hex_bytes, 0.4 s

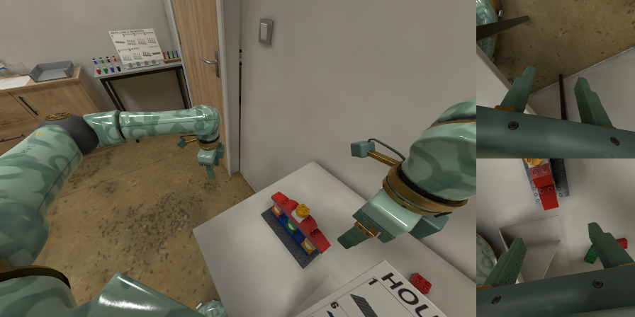R 232 309 119, -1 100 1, 84 0 54, 80. L -90 446 384, 0 100 1, 17 -1 99, 52. Base. Camera 1301, 0 71 70, 100 0 0

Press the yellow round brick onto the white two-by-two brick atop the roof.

7B98027E280080080046C80080080080080080087F800800800
